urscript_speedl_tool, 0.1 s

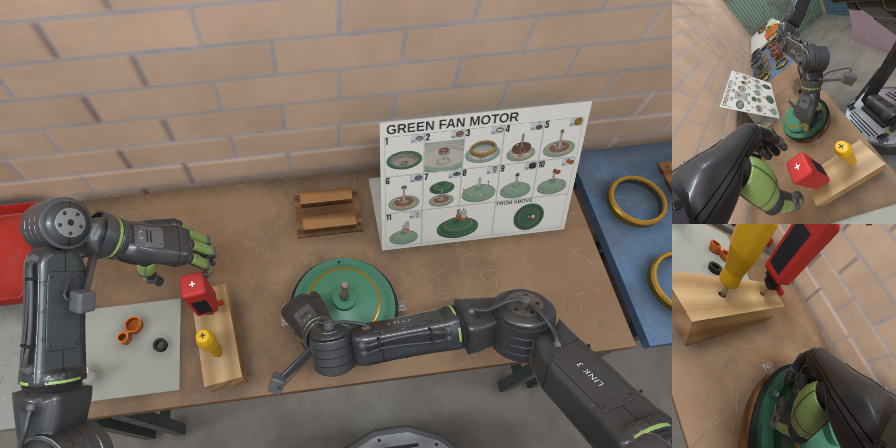R -62 962 266, 11 99 7, -60 1 80, 10, tips 17 29 106, 18 65 108, 6 43 74, -10 40 66, -21 39 60. L -254 759 299, -1 100 -1, -97 -1 -24, 62, tips 15 -8 125, 21 -85 126, 4 -85 125, -12 -86 122, -27 -88 110. Base. Camera 1799, 0 89 46, 100 0 0

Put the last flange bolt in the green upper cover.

speedl(in_tool([-0.049, -0.044, -0.179, -0.06, 0.04, -0.46]), a=5) # right
rq_move(229) # right
set_thumb([0.000, 0.000, 0.000]) # right
set_index([0.000, 0.000, 0.000]) # right
set_middle([0.000, 0.000, 0.000]) # right
set_ring([0.000, 0.000, 0.000]) # right
set_little([0.000, 0.000, 0.000]) # right
speedl(in_tool([0.000, 0.000, 0.000, 0.00, 0.00, 0.00]), a=5) # left
rq_move(90) # left
set_thumb([0.000, 0.000, 0.000]) # left
set_index([0.000, 0.000, 0.000]) # left
set_middle([0.000, 0.000, 0.000]) # left
set_ring([0.000, 0.000, 0.000]) # left
set_little([0.000, 0.000, 0.000]) # left
set_base([0.000, 0.000, 0.00])
